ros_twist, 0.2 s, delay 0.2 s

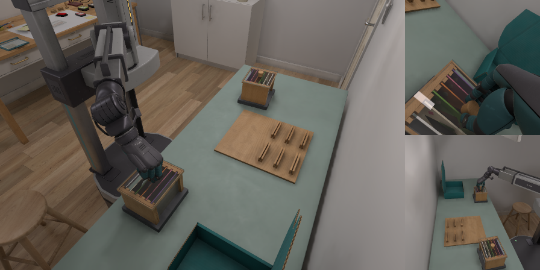R 578 -433 144, -4 -9 -99, 100 4 -5, 16, tips 15 31 123, 21 62 123, 4 62 123, -9 31 78, -18 32 71. Base. Camera 946 -759 747, -37 63 -69, 87 50 0

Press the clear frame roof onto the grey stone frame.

twist: {linear: {x: -0.001, y: -0.001, z: -0.007}, angular: {x: 0.00, y: 0.00, z: 0.00}}
gripper: {position: 0.003}
thumb: {thumb_x: 0.007, thumb_y: -0.036, thumb_z: 0.039}
index: {index_x: 0.006, index_y: 0.014, index_z: 0.005}
middle: {middle_x: -0.005, middle_y: 0.023, middle_z: 0.015}
ring: {ring_x: 0.000, ring_y: 0.000, ring_z: 0.000}
little: {little_x: 0.000, little_y: 0.000, little_z: 0.000}
cmd_vel: {linear: {x: 0.000, y: 0.000}, angular: {z: 0.00}}
